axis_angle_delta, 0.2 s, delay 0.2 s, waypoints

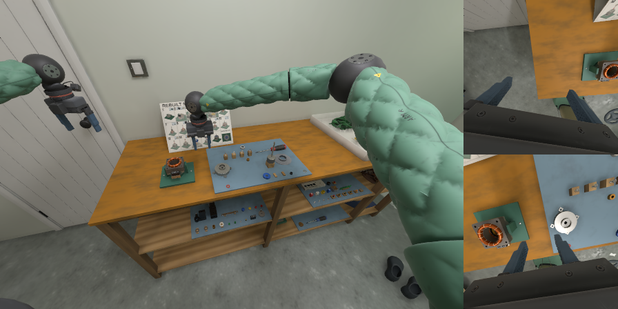R 733 195 1028, 1 0 -100, 32 -95 0, 54. L 657 651 1149, 0 0 -100, 0 -100 0, 110. Camera 150 14 1460, 78 5 -63, 7 -100 0

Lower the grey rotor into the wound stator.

right position: 2.9 -11.8 1.0; rotation: -0.04 0.98 -0.22 0.5; gripper: 2.0
left position: 0.0 0.1 0.0; rotation: 0.50 -0.81 -0.32 0.1
